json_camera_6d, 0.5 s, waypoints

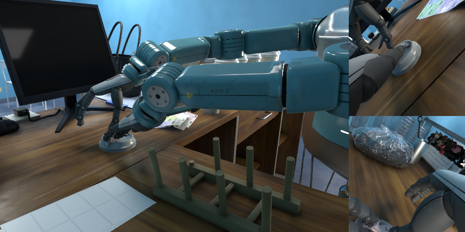R -189 19 680, -17 98 6, -97 -15 -19, 62, tips 15 19 125, 21 96 126, 4 96 125. L -87 99 600, -6 93 35, 71 29 -64, 28, tips 55 -104 75, 26 -141 101, 4 -153 102. Camera 1242, 0 -95 -30
{"right": {"position": [-0.189, 0.019, 0.680], "rotation": [0.173, 0.090, -0.981, -0.971, -0.153, -0.186], "gripper": 0.062, "thumb": [0.015, 0.019, 0.125], "index": [0.021, 0.096, 0.126], "middle": [0.004, 0.096, 0.125]}, "left": {"position": [-0.087, 0.099, 0.600], "rotation": [0.703, -0.214, 0.678, 0.709, 0.287, -0.644], "gripper": 0.028, "thumb": [0.055, -0.104, 0.075], "index": [0.026, -0.141, 0.101], "middle": [0.004, -0.153, 0.102]}}

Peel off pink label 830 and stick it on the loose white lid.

{"right": {"position": [-0.185, 0.030, 0.700], "rotation": [0.172, 0.086, -0.981, -0.972, -0.146, -0.183], "gripper": 0.062, "thumb": [0.015, 0.020, 0.125], "index": [0.021, 0.095, 0.125], "middle": [0.004, 0.096, 0.125]}, "left": {"position": [-0.087, 0.099, 0.601], "rotation": [0.703, -0.214, 0.678, 0.709, 0.283, -0.646], "gripper": 0.028, "thumb": [0.055, -0.104, 0.075], "index": [0.027, -0.144, 0.098], "middle": [0.005, -0.153, 0.103]}}
